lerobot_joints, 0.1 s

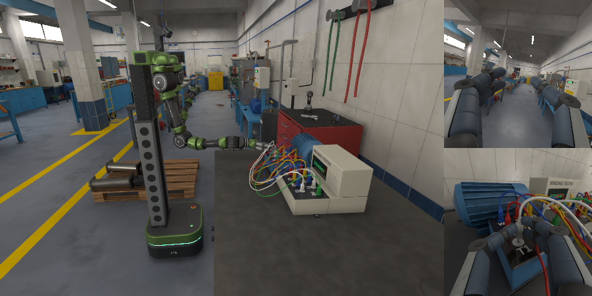R joints 26 8 90 66 -37 20, 700 -468 1050, 84 -53 -5, -52 -84 13, 5, tips 0 -9 144, 12 13 146, -12 13 146. L joints 70 -8 136 -141 18 -134, 205 691 1328, -18 89 42, 98 15 11, 40, tips 0 29 146, 12 -28 147, -12 -28 146. Torso joints 682. Base. Camera 336 -1722 1531, 5 94 -35, 100 -7 -3
{"right_j1.pos": 25.6, "right_j2.pos": 8.3, "right_j3.pos": 90.1, "right_j4.pos": 66.0, "right_j5.pos": -36.5, "right_j6.pos": 20.4, "right_grip.pos": 4, "right_thumb_x.pos": 0.0, "right_thumb_y.pos": -9.2, "right_thumb_z.pos": 143.9, "right_index_x.pos": 11.5, "right_index_y.pos": 12.5, "right_index_z.pos": 146.4, "right_middle_x.pos": -11.5, "right_middle_y.pos": 13.2, "right_middle_z.pos": 146.4, "left_j1.pos": 70.1, "left_j2.pos": -8.2, "left_j3.pos": 136.1, "left_j4.pos": -140.8, "left_j5.pos": 18.4, "left_j6.pos": -134.4, "left_grip.pos": 32, "left_thumb_x.pos": 0.0, "left_thumb_y.pos": 29.0, "left_thumb_z.pos": 145.7, "left_index_x.pos": 11.5, "left_index_y.pos": -28.4, "left_index_z.pos": 146.7, "left_middle_x.pos": -11.5, "left_middle_y.pos": -28.1, "left_middle_z.pos": 146.2, "t1.pos": 681.8, "forward.pos": 0.0, "left.pos": 0.0, "turn_left.pos": 0.0}

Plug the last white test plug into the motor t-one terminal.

{"right_j1.pos": 25.6, "right_j2.pos": 8.3, "right_j3.pos": 89.3, "right_j4.pos": 66.7, "right_j5.pos": -36.2, "right_j6.pos": 19.4, "right_grip.pos": 0, "right_thumb_x.pos": 0.0, "right_thumb_y.pos": 14.7, "right_thumb_z.pos": 130.0, "right_index_x.pos": 11.5, "right_index_y.pos": -8.0, "right_index_z.pos": 136.9, "right_middle_x.pos": -11.5, "right_middle_y.pos": -7.4, "right_middle_z.pos": 136.4, "left_j1.pos": 70.0, "left_j2.pos": -8.2, "left_j3.pos": 136.1, "left_j4.pos": -141.0, "left_j5.pos": 18.3, "left_j6.pos": -134.2, "left_grip.pos": 32, "left_thumb_x.pos": 0.0, "left_thumb_y.pos": 29.3, "left_thumb_z.pos": 145.4, "left_index_x.pos": 11.5, "left_index_y.pos": -28.3, "left_index_z.pos": 146.6, "left_middle_x.pos": -11.5, "left_middle_y.pos": -28.6, "left_middle_z.pos": 146.4, "t1.pos": 681.8, "forward.pos": 0.0, "left.pos": -0.1, "turn_left.pos": 0.0}
